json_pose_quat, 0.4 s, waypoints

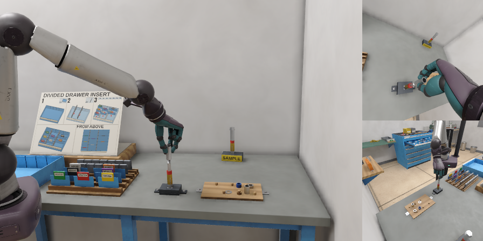R 567 35 157, 0 0 -100, 89 45 0, 9, tips 15 36 124, 23 59 125, 7 61 125, -10 43 56, -22 42 51. Base. Camera 247 -913 473, 36 91 -21, 93 -37 -4
{"arm": {"position": [0.567, 0.035, 0.157], "rotation": [0.001, -0.523, -0.852, 0.002], "gripper": 0.009, "thumb": [0.015, 0.036, 0.124], "index": [0.023, 0.059, 0.125], "middle": [0.007, 0.061, 0.125], "ring": [-0.010, 0.043, 0.056], "little": [-0.022, 0.042, 0.051]}, "base": [0.000, 0.000, 0.000]}

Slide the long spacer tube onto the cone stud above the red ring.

{"arm": {"position": [0.565, 0.036, 0.121], "rotation": [0.001, -0.526, -0.851, 0.001], "gripper": 0.000, "thumb": [0.016, 0.047, 0.120], "index": [0.022, 0.054, 0.123], "middle": [0.006, 0.053, 0.122], "little": [-0.021, 0.042, 0.051]}}
